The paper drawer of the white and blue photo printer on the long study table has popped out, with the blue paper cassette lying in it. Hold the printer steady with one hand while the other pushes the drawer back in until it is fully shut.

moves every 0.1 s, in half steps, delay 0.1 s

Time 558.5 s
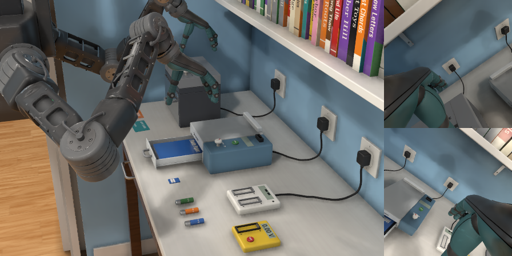C525 R499627568501600500597499526096t515488623i521606624m504606625r487607622e448623486 L505628675500600500403500474096t515512623i521394624m504394625r487393622e429648695

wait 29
B497500500
B486500500
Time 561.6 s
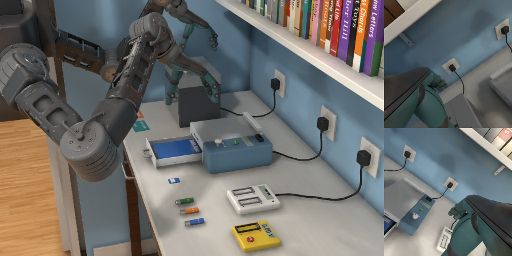C525 R499627568501600500597499526096t515488623i521606624m504606625r487607622e448623486 L505628675500600500403500474096t515512623i521394624m504394625r487393622e429648695

B471500500
B458500500
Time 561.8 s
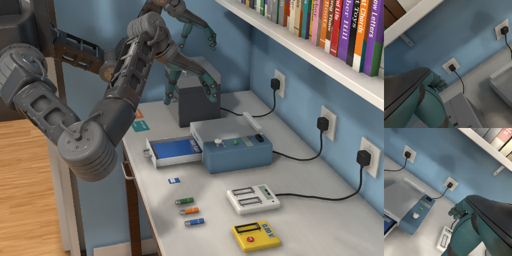C525 R497627567501600500597499526096t515488623i521606624m504606625r487607622e446623485 L503627674500600500403500474096t515512623i521394624m504394625r487393622e427648695

B452499500
B457499500
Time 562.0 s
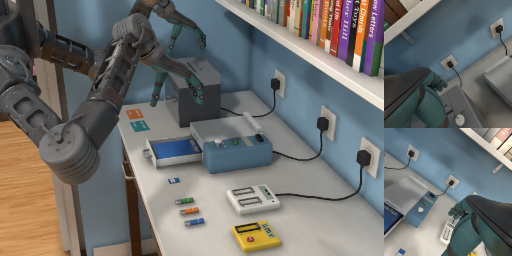C525 R486627565501600500597499526096t515488623i521606624m504606625r487607622e438623483 L492628671500600500403500474096t515512623i521394624m504394625r487393622e419648692

B471500500
B488500500
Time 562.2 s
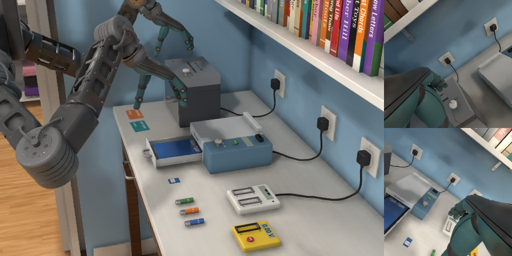C525 R476628561501600500597500526096t515488623i521606624m504606625r487607622e425623480 L482628668500600500403499474096t515512623i521394624m504394625r487393622e406648689

hold
hold
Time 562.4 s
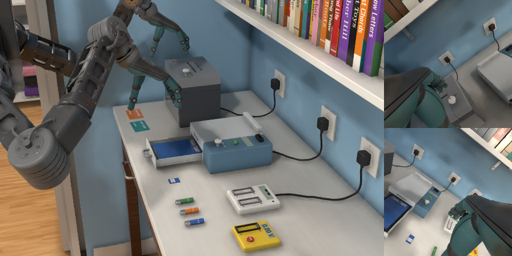C525 R476627561501600500597499526096t515488623i521606624m504606625r487607622e425623479 L482628668500600500403500474096t515512623i521394624m504394625r487393622e406648689

hold
hold
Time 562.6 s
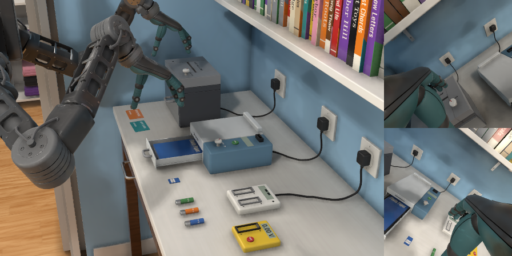C525 R477627562501600500597499526096t515488623i521606624m504606625r487607622e425623480 L483628668500600500403500474096t515512623i521394624m504394625r487393622e406648689

hold
hold
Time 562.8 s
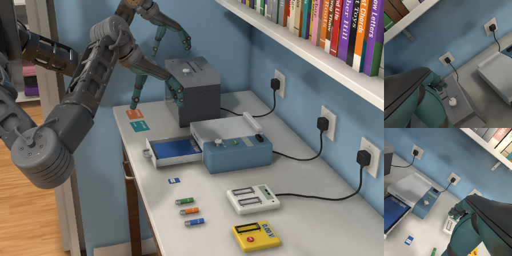C525 R477627562501600500597499526096t515488623i521606624m504606625r487607622e425623480 L483628668500600500403500474096t515512623i521394624m504394625r487393622e406648689

hold
R494514517500500498500t500503501i500497501m500496500r500497500 L512508484500504500500e503494505
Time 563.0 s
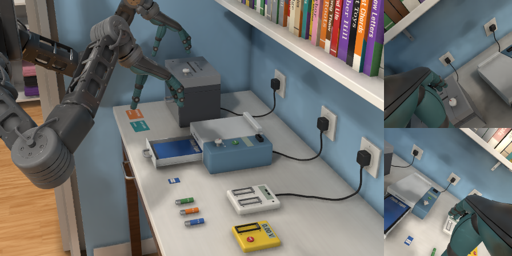C525 R477627562501600500597499526096t515488623i521606624m504606625r487607622e425623480 L483628668500600500403500474096t515512623i521394624m504394625r487393622e406648689

R489530539501500496500t500505501i500495501m500495500r500495500 L528514467500508500500e506484510
R483544560501500494500m500495500r500495500 L543522452500512498500e509474516
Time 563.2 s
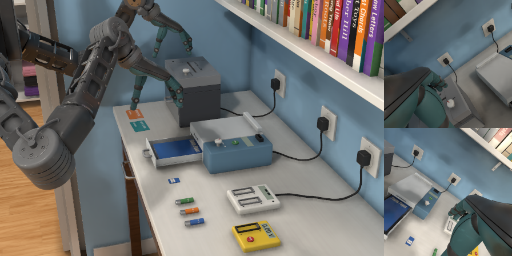C525 R476630565502600500597498526096t515491624i521602625m504603625r488604622e427625481 L485629665500600500403500477096t515512623i521394624m504394625r487393622e407646690

R478554571502500492500t500506500i500494500m500495500r500495500 L552528442500514498500e510466519
R473562576502500490500t500506500i500495500m500495500r500495500 L555534436500516500500e515462514
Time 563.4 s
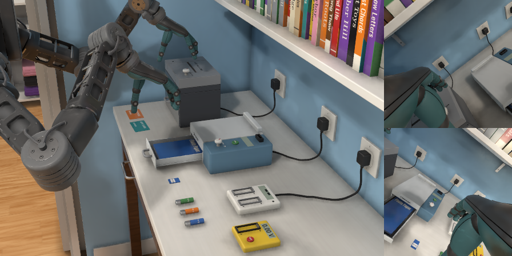C525 R474634571504600501597496525093t515493624i521600625m504601625r488601622e428627483 L490631660500600500402500480096t515512623i521394624m504394625r487393622e407645691

R470564573504498491500t500506500i500495500m500495500r500495500 L555536434498518500500e518464504
R466564570504498491500t500506500i500495500m500495500r500495500 L555538434498518498500e518464500
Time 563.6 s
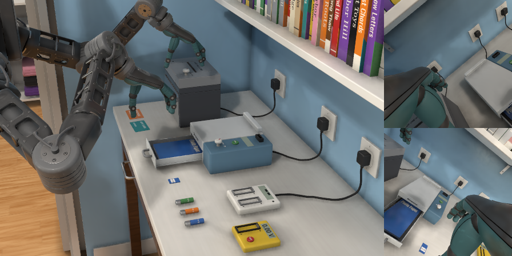C525 R472641579508600502596492525084t515498624i521596625m504598625r488598622e431631488 L495635654500600501401500486096t515512623i521394624m504394625r487393622e409640692

R463566568502500490500t500506500i500495500m500495500r500495500 L555540436498516498500e519468490
R461570565502500492500t500506500i500495500m500495500r500495500 L555544438498516498500e519482471
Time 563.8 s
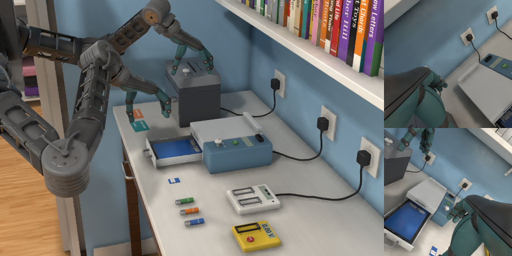C525 R468648586511599503596489526078t515501624i521593625m504594625r488595622e432636493 L501639647500600501400500493096t515512623i521394624m504394625r487393622e411636692

R460570561504500493500t500506500i500495500m500495500r500495500 L553546438498518498500
R457574554504500491500t500505500i500495500m500495500r500495500 L551550437498518498500
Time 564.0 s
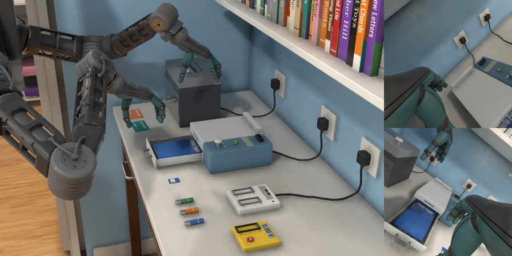C525 R464655593514599503596486525071t515505624i521590625m504591625r488591622e433642498 L507644640500600500400500498096t515512623i521394624m504394625r487393622e414634689

R456576550502498490500t500505500i500495500m500495500r500495500 L550554441499516496500
R454580543502498492500t500505500i500495500m500495500r500495500 L547560447499516496500
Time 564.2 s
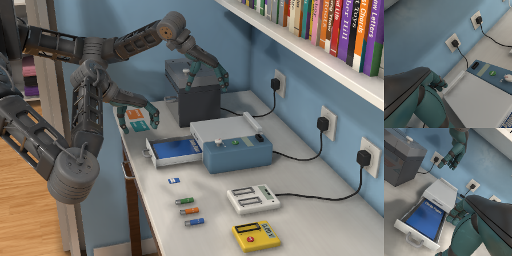C525 R460663599518598505595482525064t515508624i521586625m504588625r488588622e433647502 L512649634501600500400501505096t515512623i521394624m504394625r487393622e415633684

R456582533504500493500t500505500i500495500m500495500r500495500e478540518 L541566452498516498500
R461576520504500493500t500504500i500495500m500495500r500495500e476532507 L531566462500514498500
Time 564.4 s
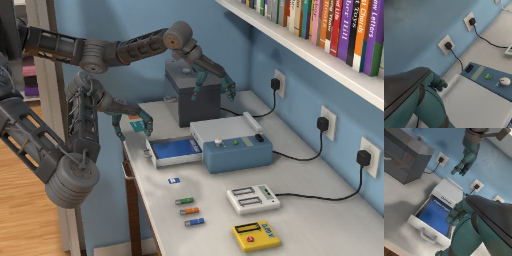C525 R455672604520598505594479526058t515511624i521583625m504585625r488585622e431652506 L517656629501600500401501511096t515512623i521394624m504394625r487393622e417634678

R467566511501500494500t500504500i500495500m500495500r500495500e478524499 L523560472500512498500
R476550505501500496500t500504500i500495500m500495500r500495500e480518496 L514546483498510498500
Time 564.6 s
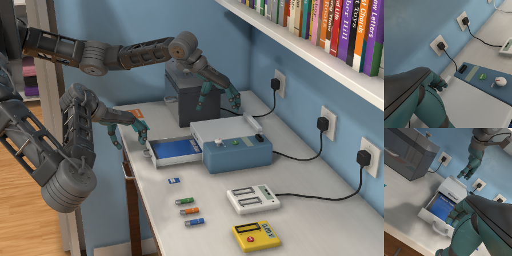C525 R451680605523597506594476525052t515514624i521580625m504582625r488582622e428656506 L520663625502600500401502515096t515512623i521394624m504394625r487393622e418634674

R485534501501500496500t500504500i500495500m500495500r500495500e485510493 L508532492498506498500e500502500
R494518499t500504500i500495500m500495500r500495500 L503516497500504498500
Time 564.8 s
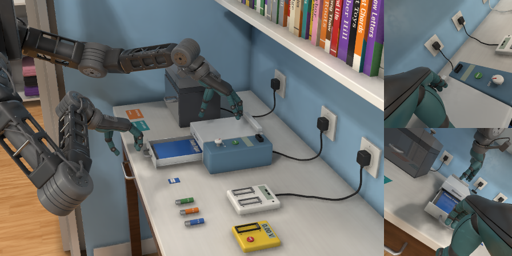C525 R449685606525597506593475525047t515516624i521577625m504578625r488579622e426658506 L521667624502600499402502519096t515512623i521394624m504394625r487393622e418635672

Rt500504500i500495500m500495500r500495500 L500504500
Rt500504500i500495500m500495500r500495500
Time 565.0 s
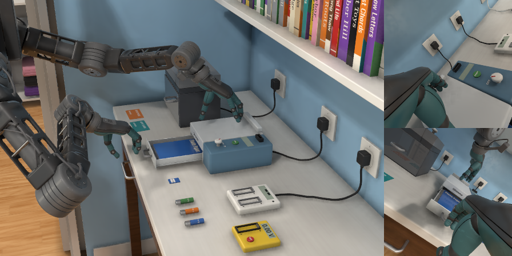C525 R449686606525597506593474525041t515518624i521574625m504575625r488575622e425658506 L522668623503600500402503520096t515512623i521394624m504394625r487393622e418635672

Rt500504500i500495500m500495500r500495500
Rt500504500i500495500m500495500r500495500
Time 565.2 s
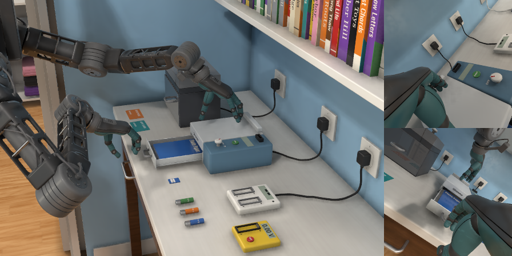C525 R449686606525597506593474525036t515521624i521570625m504572625r488572622e425659506 L521668623503600500402503520096t515512623i521394624m504394625r487393622e418635673

Rt500504500i500495500m500495500r500495500
Rt500504500i500495500m500495500r500495500
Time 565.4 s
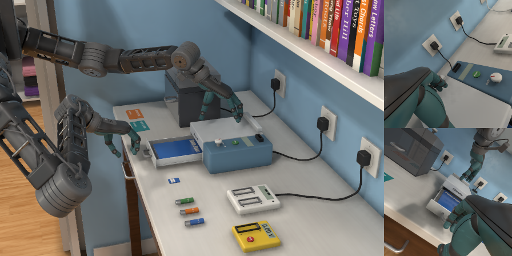C525 R449686606525597506593474525030t515523624i521567625m504569625r488569622e425659506 L521668623503600500402503520096t515512623i521394624m504394625r487393622e418635673

Rt500504500i500495500m500495500r500495500 L502502500
Rt500504500i500495500m500495500r500495500 L504518501
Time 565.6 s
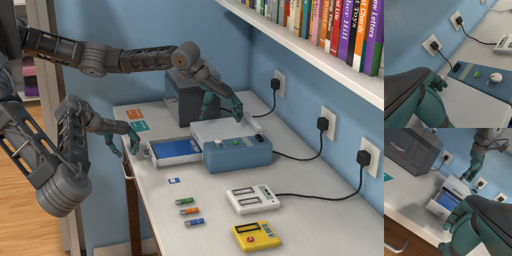C525 R449686606525597506593474525025t515525624i521564625m504566625r488566622e425658506 L521668623503600500402503520096t515512623i521394624m504394625r487393622e418635673

Rt500504500i500495500m500495500r500495500 L506532499
Rt500504500i500494500m500495500r500495500 L504538499
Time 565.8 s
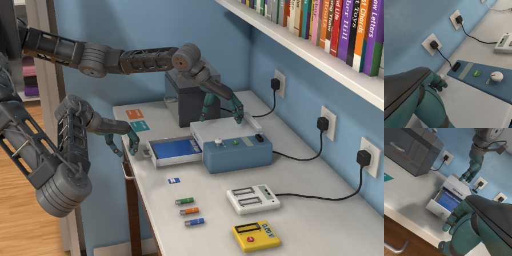C525 R449686606525597506593474525019t515528624i521561626m504562625r488563622e425658506 L522671624503600500402503520096t515512623i521394624m504394625r487393622e418635672

Rt500505500m500495500r500495500 L504532501500498500500
Rt500505500m500496500 L503524503
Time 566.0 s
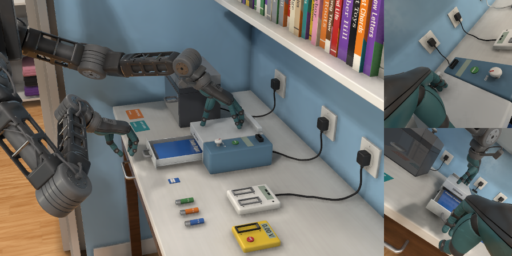C525 R449686606525597506593474525013t515530624i521557626m504559625r488559622e425658506 L522675623503600500402503520096t515512623i521394624m504394625r487393622e417636671

Rt500505500 L502518500
Rt499505500 L498518502
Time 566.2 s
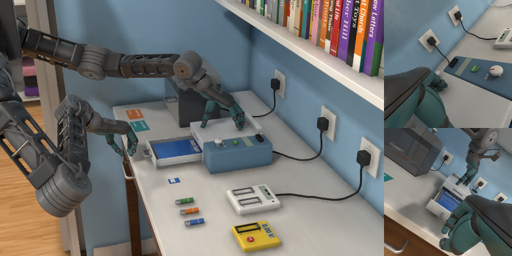C525 R449686606525597506593474525008t516533624i521556626m504557625r488557622e425658506 L523676623503600499402503519096t515514622i521394624m504395625r487393622e417637670

Rt500503499i500498499m500499499 Lt500497501
Rt500507498i500495499m500497499
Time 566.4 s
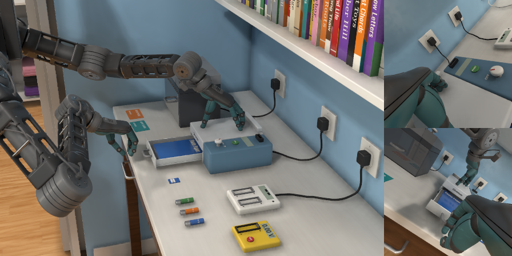C525 R449686606525597506593474525005t515536624i521556626m504556625r488557622e425658506 L523676623504600499402504519096t515515622i521394624m504395625r487393622e417637670

Rt500501500i500501500m499500500 Lt500496502m500498501
Rm500501501 L497518503
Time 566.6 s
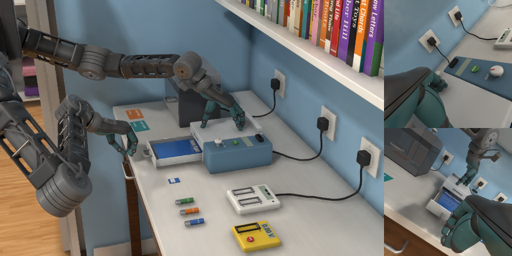C525 R449686606525597506593474525000t515540623i521553625m504554625r488557622e425658506 L523676623504600500402504519096t515515622i521394624m504395625r487393622e417637670

Lt501495502
L495518503m500497500
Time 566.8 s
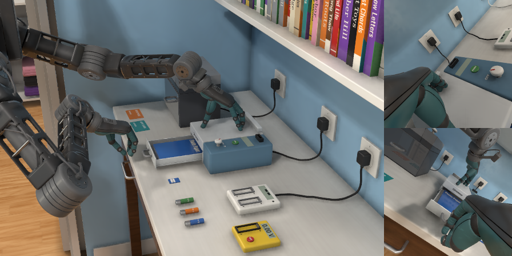C525 R449686606525597506593474525003t515538624i521556625m504556625r488557622e425658506 L523676623504600499402504519096t515515622i521394624m504395625r487393622e417637670

R502504500 L495518503499500504500t501494502
R514512503502500500500
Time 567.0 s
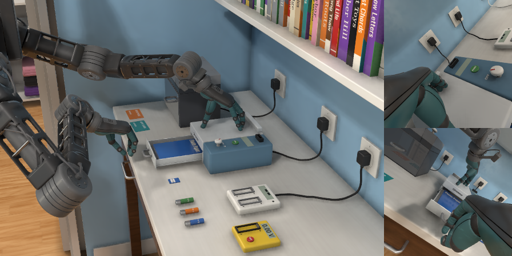C525 R449686606525597506593474525003t515538624i521556625m504556626r488557622e425658506 L523676623504600499402504519096t515514622i521394624m504393625r487393622e417637671

R525520508 L496516501t501493502m500498501
R535518510
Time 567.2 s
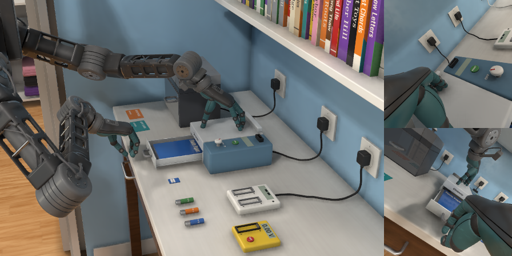C525 R451688606525597507593474525003t515538624i521556625m504556626r488557622e425658506 L523676623504600499402504519096t515514622i521394624m504393625r487393622e417637670

R542512513 Lm500499501
R554506514 L498516502t501493503
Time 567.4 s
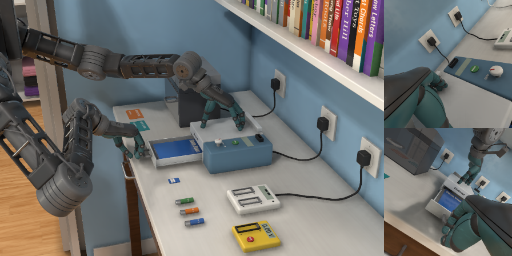C525 R456690608525597507593474525003t515538624i521556625m504556626r488557622e426658507 L523676623504600499402504519096t515514622i521394624m504392625r487393622e417637671

R560502515e522488513
R562502516 Lt501492503m501500501
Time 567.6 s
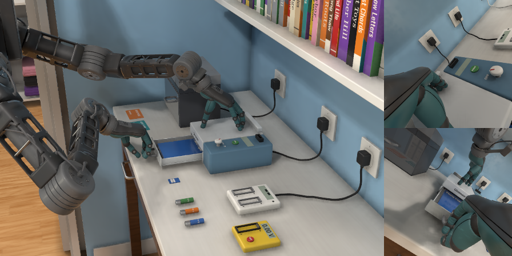C525 R461690609525597507593474525003t515538624i521556625m504556626r488557622e427658507 L523676623504600499402504519096t515514622i521394624m504392625r487393622e417637671

R562500518 L497514503
R562500518 Lm501501500
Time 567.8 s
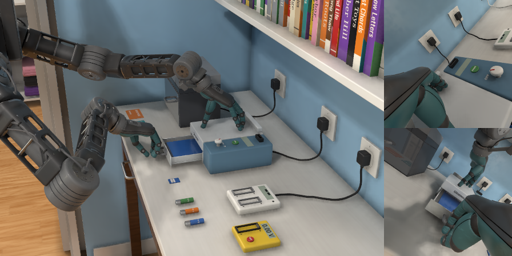C525 R470690612525597507593474525003t515538624i521556625m504556626r488557622e430656510 L523676623504600499402504519096t515513623i521394624m504392626r487393622e417637671

R562500516 Lt501492503
R562500516
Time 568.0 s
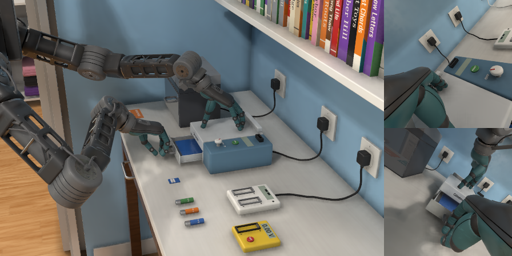C525 R475690613525597507593474525003t515538624i521556625m504556626r488557622e431656511 L523676623504600499402504519096t515513623i521394624m504392625r487393622e417637671

R558500515e518488518
R550500513 Lm500502501
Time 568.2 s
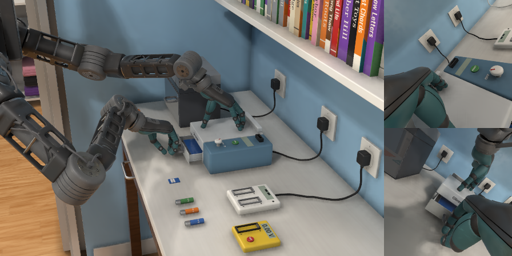C525 R481690615525597507593474525003t515538624i521556625m504556626r488557622e433656514 L523676623503600499402503519096t515513623i521394624m504392625r487393622e417637670

R541500511
R529502508 Lt501491503m500503501
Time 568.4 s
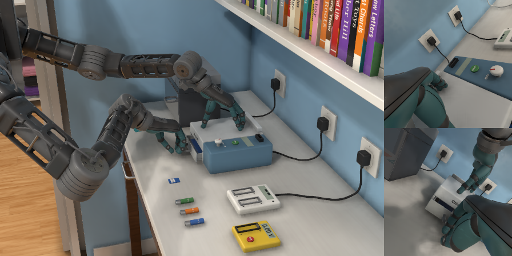C525 R488690617525597507593474525003t515538624i521556625m504556626r488557622e435654516 L523676623503600499402503519096t515513623i521394624m504392625r487393622e417637670

R521500507
R514500503 Lm500504501
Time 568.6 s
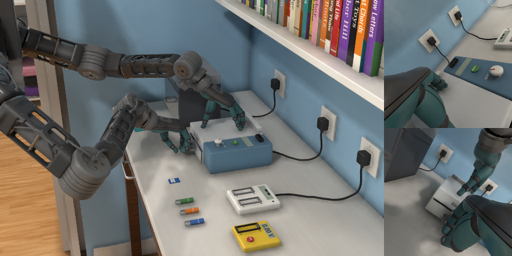C525 R490690618525597507593474525003t515538624i521556625m504555625r488557622e436654518 L523676623503600499402503519096t515513623i521394624m504392625r487393622e417637670

R510502500
R508504500 Lt500491502
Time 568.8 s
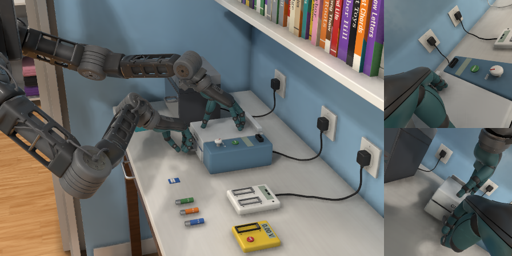C525 R491690618525597507593474525002t515538624i521556625m504552624r488557622e436654518 L523676623503600499402503519096t515513623i521394624m504392625r487393622e417637670

R508504500m499505501
Rm499507502 Lm500505501
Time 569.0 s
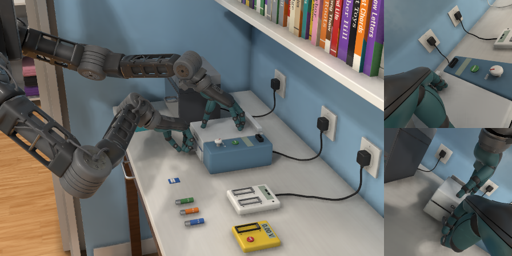C525 R492690618525597507593474525000t515538624i521555625m504551623r488557622e436654518 L523676623503600499402503519096t515513623i521394624m504392625r487393622e417637670

Rm499508503 Lm500506501
R502504498m499509504
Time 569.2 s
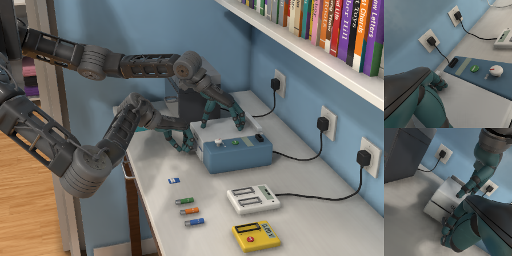C525 R492690618525597507593474525000t515538624i521554625m504551622r488557622e436654518 L523676623503600499402503519096t515513623i521394624m504392625r487393622e417637670

Rm499510504 Lt501491503
R500504498t500495500i501508501m499516504r500505500 Lm500507502
